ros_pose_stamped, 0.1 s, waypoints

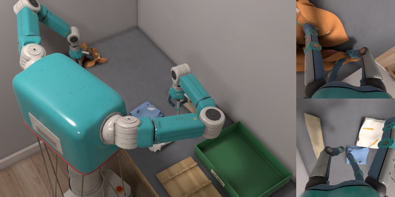R 443 -200 145, 0 1 -100, -66 76 1, 12, tips 0 -13 123, 96 0 108, 0 13 123, -95 0 109. L 390 457 7, 1 -1 -100, -33 -94 1, 2, tips 0 9 118, 88 0 116, 0 -6 116, -87 0 116. Base. Camera -490 -830 1484, 49 43 -76, 67 -74 2
right_pose: {position: {x: 0.4431, y: -0.1999, z: 0.1447}, orientation: {x: -0.350, y: 0.937, z: 0.006, w: 0.000}}
right_gripper: {position: 0.0122}
right_thumb: {thumb_x: 0.0000, thumb_y: -0.0130, thumb_z: 0.1233}
right_index: {index_x: 0.0959, index_y: 0.0000, index_z: 0.1085}
right_middle: {middle_x: 0.0000, middle_y: 0.0126, middle_z: 0.1231}
right_ring: {ring_x: -0.0955, ring_y: 0.0000, ring_z: 0.1093}
left_pose: {position: {x: 0.3899, y: 0.4569, z: 0.0069}, orientation: {x: 0.986, y: -0.166, z: 0.005, w: 0.004}}
left_gripper: {position: 0.0016}
left_thumb: {thumb_x: 0.0000, thumb_y: 0.0090, thumb_z: 0.1176}
left_index: {index_x: 0.0877, index_y: 0.0000, index_z: 0.1155}
left_middle: {middle_x: 0.0000, middle_y: -0.0061, middle_z: 0.1160}
left_ring: {ring_x: -0.0869, ring_y: 0.0000, ring_z: 0.1161}
base: {forward: 0.0000, left: 0.0000, turn_left: 0.000}

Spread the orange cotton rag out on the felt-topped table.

right_pose: {position: {x: 0.4427, y: -0.2005, z: 0.1451}, orientation: {x: -0.350, y: 0.937, z: 0.006, w: 0.000}}
right_gripper: {position: 0.0128}
right_thumb: {thumb_x: 0.0000, thumb_y: -0.0134, thumb_z: 0.1233}
right_index: {index_x: 0.0952, index_y: 0.0000, index_z: 0.1090}
right_middle: {middle_x: 0.0000, middle_y: 0.0121, middle_z: 0.1223}
right_ring: {ring_x: -0.0967, ring_y: 0.0000, ring_z: 0.1085}
left_pose: {position: {x: 0.3891, y: 0.4567, z: 0.0054}, orientation: {x: 0.986, y: -0.167, z: 0.003, w: 0.003}}
left_gripper: {position: 0.0000}
left_thumb: {thumb_x: 0.0000, thumb_y: 0.0023, thumb_z: 0.1155}
left_index: {index_x: 0.0851, index_y: 0.0000, index_z: 0.1169}
left_middle: {middle_x: 0.0000, middle_y: 0.0038, middle_z: 0.1119}
left_ring: {ring_x: -0.0861, ring_y: 0.0000, ring_z: 0.1174}
